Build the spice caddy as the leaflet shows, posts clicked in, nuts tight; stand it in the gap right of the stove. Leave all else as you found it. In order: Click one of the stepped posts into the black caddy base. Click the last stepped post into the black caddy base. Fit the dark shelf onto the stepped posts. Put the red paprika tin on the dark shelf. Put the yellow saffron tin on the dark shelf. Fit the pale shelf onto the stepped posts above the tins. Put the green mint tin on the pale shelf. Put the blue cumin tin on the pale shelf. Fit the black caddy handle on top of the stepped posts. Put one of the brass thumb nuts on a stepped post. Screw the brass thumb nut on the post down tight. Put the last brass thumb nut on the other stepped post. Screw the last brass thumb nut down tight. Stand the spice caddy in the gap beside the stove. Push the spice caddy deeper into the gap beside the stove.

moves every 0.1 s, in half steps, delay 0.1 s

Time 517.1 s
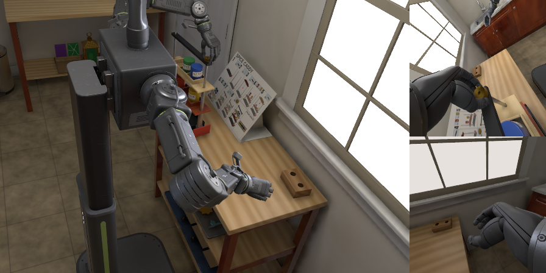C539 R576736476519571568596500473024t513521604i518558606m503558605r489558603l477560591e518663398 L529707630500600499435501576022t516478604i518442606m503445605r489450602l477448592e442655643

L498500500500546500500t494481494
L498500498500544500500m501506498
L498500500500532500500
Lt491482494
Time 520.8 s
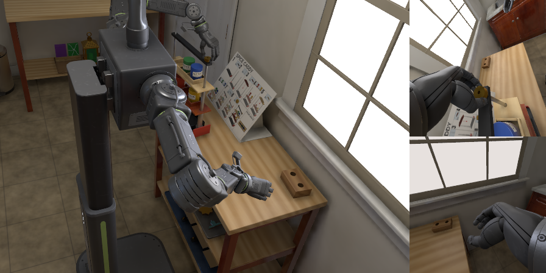C539 R576736476519571568596500473024t513521604i518558606m503558605r489558603l477560591e518663398 L529707630500600500417501556021t515477604i518442606m503445605r489449602l477447592e437657643

L496498496500548500500t500478492i500517495m501505498e538486505
L498498496500548500500t497484496i503514497m501503499
L498498496500548500500t494489497i501512497m501501500
L498498496500550500500t492491498i501511498m501500500
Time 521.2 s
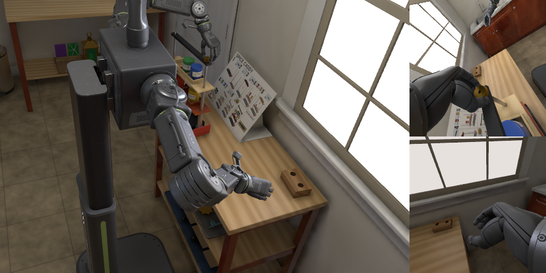C539 R576736476519571568596500473024t513521604i518558606m503558605r489558603l477560591e518663398 L529707630500600499435501576021t518478604i517441606m503445605r489450602l477448592e442655643

L498498496500550500500t492493498i500509498
L498498498500542500500t492490497i500510497m501503499
Lt494485496i500511497m500505499
Lt496482494m500507497
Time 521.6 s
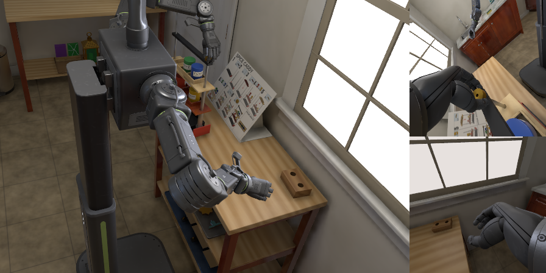C539 R576736476519571568596500473024t513521604i518558606m503558605r489558603l477560591e518663398 L529707629500600499457501590021t514478604i518446605m503443605r489450602l477448592e448654644

Lt498479493i500508498m500508497
Lt498480493r500503499
Lt498482494
Lt498487496i499505498m501506498r500502499
Lt499496499i499501499m500502499r501500500
Lt500501500i500499500m500499500r500499500l500499500
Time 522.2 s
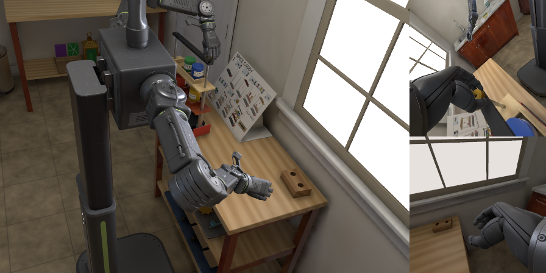C539 R576736476519571568596500473024t513521604i518558606m503558605r489558603l477560591e518663398 L529707629500600499460501592019t513478604i518448605m503443605r489450602l477448592e449654644

Lt500501500i500499500m500499500r500498500l500498500
Lt499501500i500498500m500498500r500497500l500497500
Lt499501500i500497500m500497500r500496500l500497500
Lt499505500i500492500m500494500r500492500l500493500
